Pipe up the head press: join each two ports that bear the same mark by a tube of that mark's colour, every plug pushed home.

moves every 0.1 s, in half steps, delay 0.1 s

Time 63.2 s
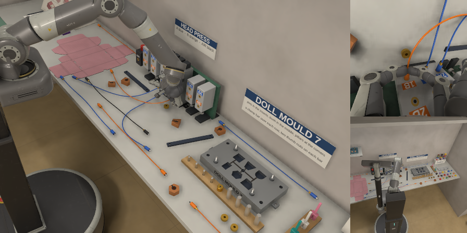C541 R510764587497591541438466571000t500486660i530626655m500508662r470626655e448626549

hold
Rt500496498i500499502m500509498r500499501
Rt500490499m500516497
Rt500488498m500518497
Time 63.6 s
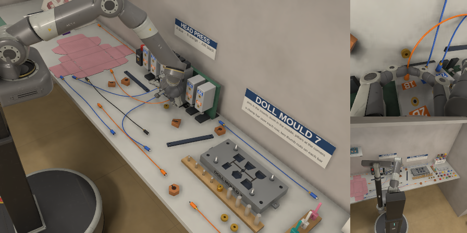C541 R510764587497591541438466571001t500485659i530626655m500509660r470626656e448625549

Rt500491499m500511500r500499501
Rt500497499m500502501
Rt500501500m500497501
Rm500497501
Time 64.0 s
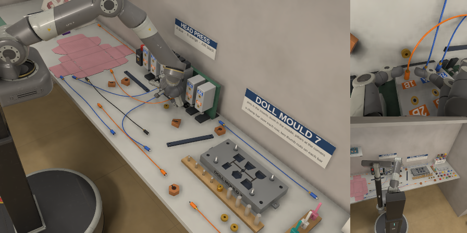C541 R510763587498591541438466571024t500476657i530625657m500523659r470625657e448625548

hold
R499496497
R499490493e499492487
R493482486e494482482
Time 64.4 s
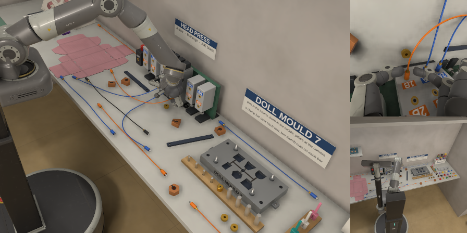C541 R510763586498591541438466571020t500477658i530625657m500520660r470625657e448624547

R483478478e489472485
R474474474
R462474471500496500500
R451474473500494500500
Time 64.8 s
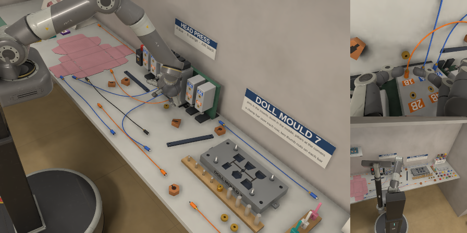C541 R505758581498591542438466571020t500477658i530625657m500520660r470625657e444617544

R440474479498490499500
R433478500496482498500
R435488529496474498500
R437496551496468498500
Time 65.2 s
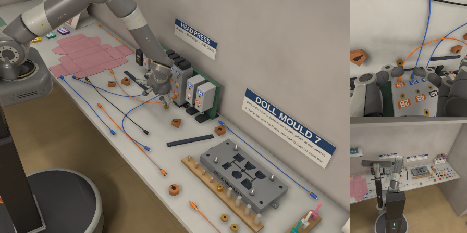C541 R492753579495592540430469564020t500477658i530625657m500520660r470625657e439608544

R438498558494466498500e480486537
R437496560494466498500e479486539
R437496560495468496500e478488543
R437498560495466496500e475488544
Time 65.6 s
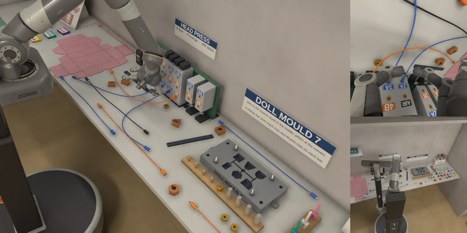C541 R478752592488593535415472545020t500477658i530625657m500520660r470625657e434605553

R439498561495466496500e475490544
R437498560497466497500
R437498562498466495500
R437498560498468495500
